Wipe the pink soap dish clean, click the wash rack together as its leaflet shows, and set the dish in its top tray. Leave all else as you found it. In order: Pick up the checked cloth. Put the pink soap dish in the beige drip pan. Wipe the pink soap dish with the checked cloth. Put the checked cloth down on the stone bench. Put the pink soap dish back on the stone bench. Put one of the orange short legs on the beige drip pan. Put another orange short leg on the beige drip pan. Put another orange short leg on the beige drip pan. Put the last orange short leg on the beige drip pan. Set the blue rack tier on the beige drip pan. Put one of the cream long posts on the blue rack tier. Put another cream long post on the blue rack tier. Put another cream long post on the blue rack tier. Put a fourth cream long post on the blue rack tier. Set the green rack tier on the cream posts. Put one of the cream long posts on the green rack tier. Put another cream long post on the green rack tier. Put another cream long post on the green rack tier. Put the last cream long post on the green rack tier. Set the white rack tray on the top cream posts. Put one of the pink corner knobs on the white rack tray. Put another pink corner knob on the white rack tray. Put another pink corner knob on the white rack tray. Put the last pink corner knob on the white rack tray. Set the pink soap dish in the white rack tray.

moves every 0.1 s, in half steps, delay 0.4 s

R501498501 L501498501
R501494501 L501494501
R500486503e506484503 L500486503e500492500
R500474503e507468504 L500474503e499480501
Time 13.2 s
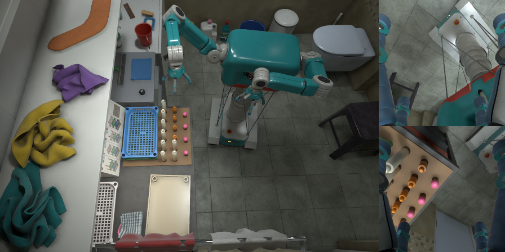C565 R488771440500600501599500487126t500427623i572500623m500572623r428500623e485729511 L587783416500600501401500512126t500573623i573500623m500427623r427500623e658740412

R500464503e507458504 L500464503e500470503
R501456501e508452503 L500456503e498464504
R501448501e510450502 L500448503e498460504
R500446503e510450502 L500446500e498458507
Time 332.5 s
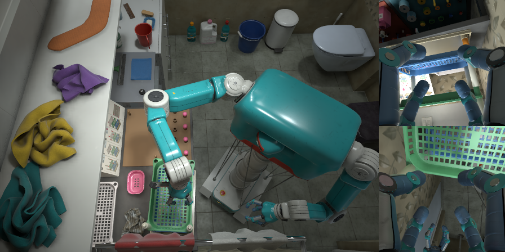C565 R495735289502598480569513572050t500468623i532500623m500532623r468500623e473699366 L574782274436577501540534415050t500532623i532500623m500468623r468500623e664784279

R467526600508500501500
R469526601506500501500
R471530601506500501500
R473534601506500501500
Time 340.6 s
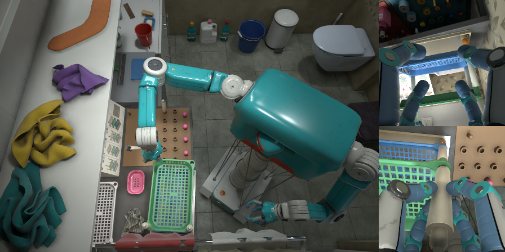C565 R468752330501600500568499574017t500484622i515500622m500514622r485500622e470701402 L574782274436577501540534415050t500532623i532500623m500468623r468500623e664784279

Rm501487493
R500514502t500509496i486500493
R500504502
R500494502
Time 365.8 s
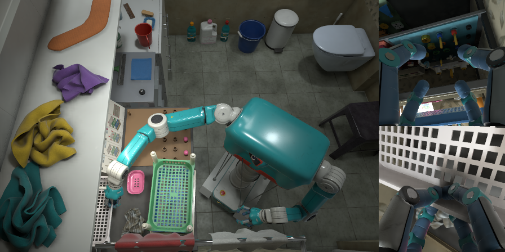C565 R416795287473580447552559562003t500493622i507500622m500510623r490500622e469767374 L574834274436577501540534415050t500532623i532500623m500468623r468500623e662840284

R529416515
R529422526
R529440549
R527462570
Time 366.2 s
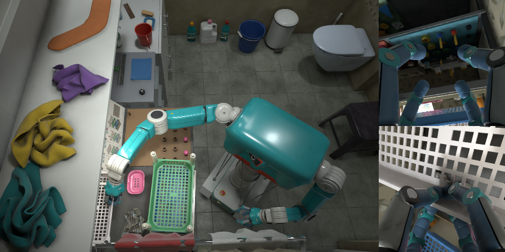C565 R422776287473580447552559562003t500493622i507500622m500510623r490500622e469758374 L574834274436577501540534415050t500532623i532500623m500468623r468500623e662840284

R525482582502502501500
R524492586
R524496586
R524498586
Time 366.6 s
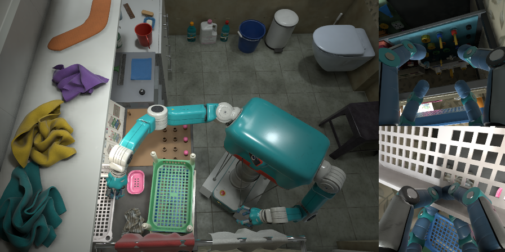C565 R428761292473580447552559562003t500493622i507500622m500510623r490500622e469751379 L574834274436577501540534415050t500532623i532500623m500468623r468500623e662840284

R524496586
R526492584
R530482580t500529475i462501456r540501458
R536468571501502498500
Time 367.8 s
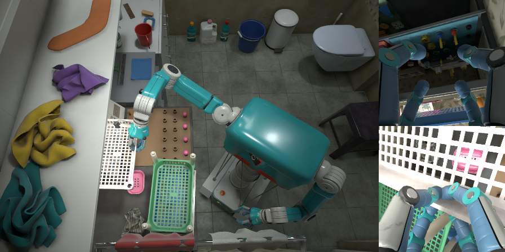C565 R448744337473581448554558561003t500493622i507500622m500510623r490500622e480738424 L574834274436577501540534415050t500532623i532500623m500468623r468500623e662840284

R569470457e494472449
R572474454500502500500e499466451
R573478453e503462452
R572478450e507460453 L500496500
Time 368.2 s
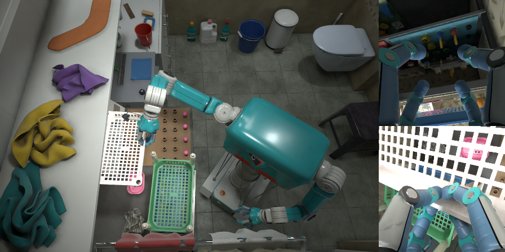C565 R461730336473582449555557561003t500493622i507500622m500510623r490500622e476738413 L574834274436577501540534415050t500532623i532500623m500468623r468500623e662840284

R572484450e509462454
R570490449e510464450
R567498446e508474443
R564506443e512474445
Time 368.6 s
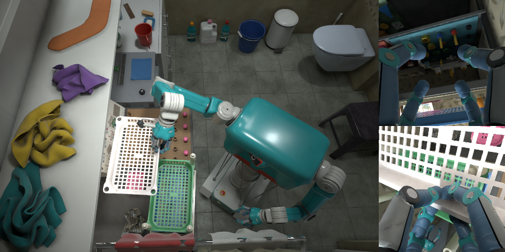C565 R476725326473582450556556561003t500493622i507500622m500510623r490500622e475731402 L574834274436577501540534415050t500532623i532500623m500468623r468500623e662840284

R562512442e517472449
R563512445e517476444
R555510450
R543510458
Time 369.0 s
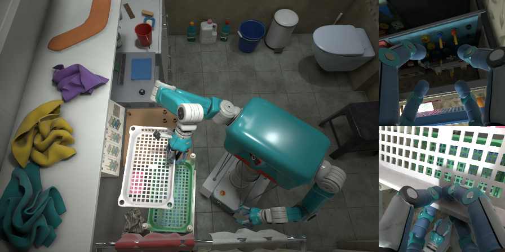C565 R491724314473582450556556561003t500493622i507500622m500510623r490500622e477723390 L574834274436577501540534415050t500532623i532500623m500468623r468500623e662840284

R525504479i462501455r540501457
hold
R501496503
hold
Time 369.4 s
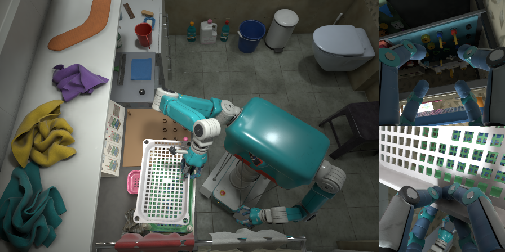C565 R504727302473582450556556561003t500493622i507500622m500510623r490500622e480718378 L574834274436577501540534415050t500532623i532500623m500468623r468500623e662840284

hold
hold
R501498503
hold
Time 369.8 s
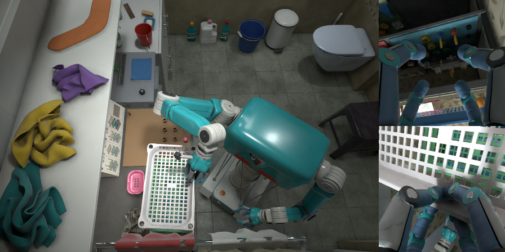C565 R507728299473582450556556561003t500493622i507500622m500510623r490500622e481718374 L574834274436577501540534415050t500532623i532500623m500468623r468500623e662840284

R501498503
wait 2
Ri462501455m499459456r540501457
R500502500i462501455m499459456r540501457
R501512498498502499500i462501455m499459456r540501457
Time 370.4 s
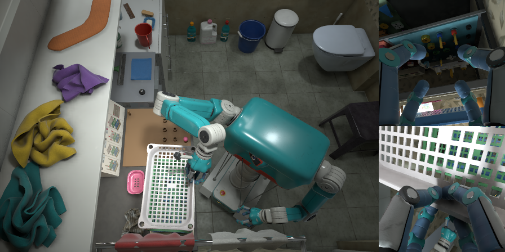C565 R507728299473582450556556561003t500493622i507500622m500510623r490500622e481718374 L574834274436577501540534415050t500532623i532500623m500468623r468500623e662840284

R501520496i462501455m499459456r540501457
R501520498t500528476i462501455m499459456r540501457
R500518500500500500500i462501455m499459456r540501457
R499516502i462501455m499459456r540501457
R502516501i462501455m499459456r540501457
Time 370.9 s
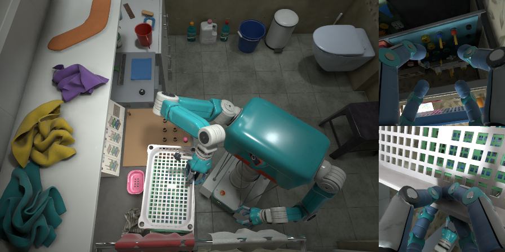C565 R507730298473582450557556560003t500493622i507500622m500510623r490500622e481718375 L574834274436577501540534415050t500532623i532500623m500468623r468500623e662840284

R502516501i462501455m499459456r540501457
R502512501i461501455m499459456r540501457
R501504503i461501455m499459456r540501457
R501500503i461501455m499459456r540501457
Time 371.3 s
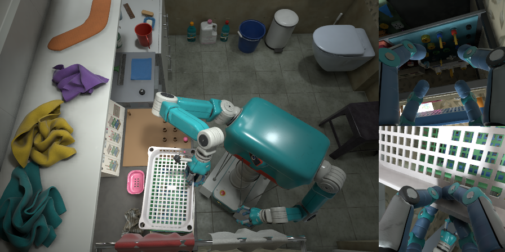C565 R507734298473582450557556560003t500493622i507500622m500510623r490500622e480720375 L574834274436577501540534415050t500532623i532500623m500468623r468500623e662840284

Ri461501455m499459456r540501457
Ri461501455m499459456r540501457
Ri461501455m499459456r540501457
Ri461501455m499459456r540501457
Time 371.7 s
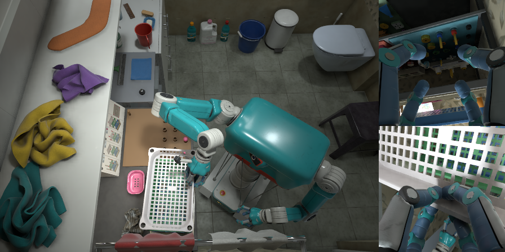C565 R507737298473582449557556560003t500493622i507500622m500510623r490500622e479722375 L574834274436577501540534415050t500532623i532500623m500468623r468500623e662840284

Ri461501455m499459456r540501457
Ri461501455m499459456r540501457
Rt500516490i475501481m499474482r525501482
R500496500t500499500i499500500m500499500r501500500
Rt500499500i501500500m500501500r499500500
Rt500498500i502500500m500502500r498500500
Rt500497499i503500499m500503499r497500499
Rt500492499i509500499m500507499r493500499
R502496501t500482499i519500499m500517499r483500499
Rt500485500i517500500r485500500
R501496503t500491501i510500501m500509501r492500501
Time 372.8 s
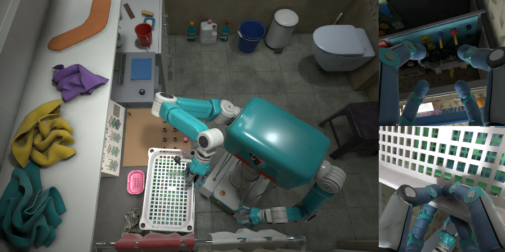C565 R507737298473582450557556560009t500490623i509500623m500512624r488500623e479722375 L574834274436577501540534415050t500532623i532500623m500468623r468500623e662840284

Rt500498501m500502501
hold
hold
hold
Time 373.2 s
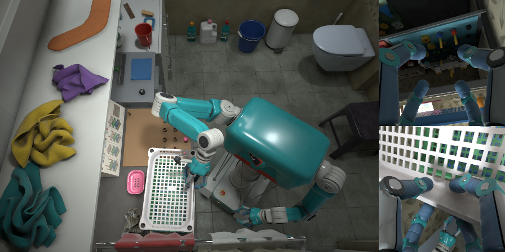C565 R507737298473582450557556560036t500475622i523500622m500525622r475500622e479721375 L574834274436577501540534415050t500532623i532500623m500468623r468500623e662840284

hold
R502492501 L499492502
R501480503e500490496 L499482502e499486502
R501470503e498480495 L502470501e502472505
R501462503e500470496 L502462501e504462506
R502454501e500466496 L502456501e499460502
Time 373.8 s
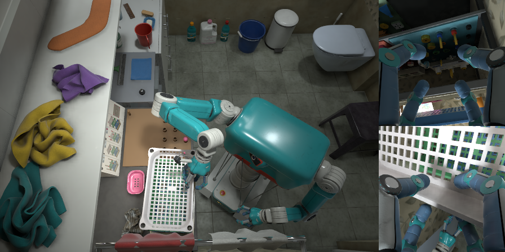C565 R507737298473582450557556560040t500473623i527500623m500527623r473500623e479721375 L574834274436577501540534415050t500532623i532500623m500468623r468500623e662840284

R500444500e503462493 L500446500e493458497
R500448500e502462494 L500446500e493458497
R501456503e501464498 L501454503e499460502
R501456503e501464498 L501456503e501460503
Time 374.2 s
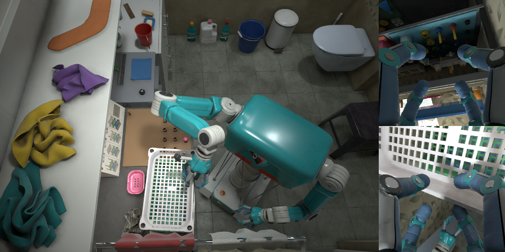C565 R507730298473582450557556560040t500473623i527500623m500527623r473500623e479717374 L574827274436577501540534415050t500532623i532500623m500468623r468500623e661834284

R502460501e499464497 L499460502e503460503
R502460501e499464497 L500460500e503458503
R500456500e500462500 L502456501e503458503
R499454502e501462498 L502454501e501458503
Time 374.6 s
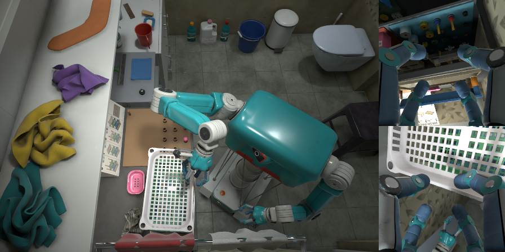C565 R507719298473582450557556560040t500473623i527500623m500527623r473500623e479709373 L574817274436577501540534415050t500532623i532500623m500468623r468500623e660825284

R501454503e501462498 L500454500e499458502
R502458501e501462498 L500458500e501460503
R502460501e501464498 L501458503e502460501
R502458501e499464497 L501458503e502460501
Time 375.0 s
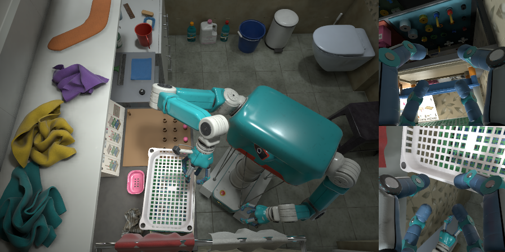C565 R507710298473582450557556560040t500473623i527500623m500527623r473500623e479701373 L574808274436577501540534415050t500532623i532500623m500468623r468500623e660816284

R500456500e499462497 L500458500e501460503
R499458502e498462499 L500460500e503460503
R501460503e498464499 L502458501e503460503
R501458503e499462497 L501456503e502458501
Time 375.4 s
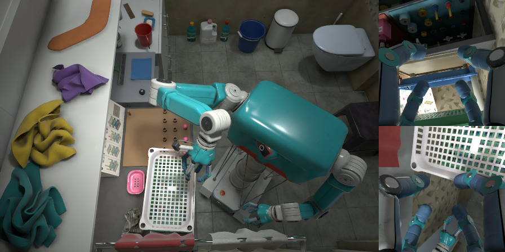C565 R507701298473582450557556560040t500473623i527500623m500527623r473500623e479692372 L574799274436577501540534415050t500532623i532500623m500468623r468500623e660807285

R502456501e500462496 L499454502e500458500
R502458501e500464496 L500458500e501460503
R500464500e497466497 L500464500e504462506
R499472502e496474499 L502474501e508466507
